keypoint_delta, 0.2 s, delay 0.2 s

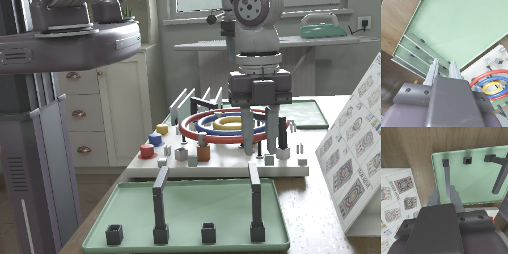R 100 234 666, -1 100 -2, -100 -1 -2, 28. L 135 182 1409, 0 100 0, 39 0 -92, 28. Base. Camera 383, -2 28 96, 100 7 0

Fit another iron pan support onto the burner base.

R486521465501499488501500497 L500500500 B500500500
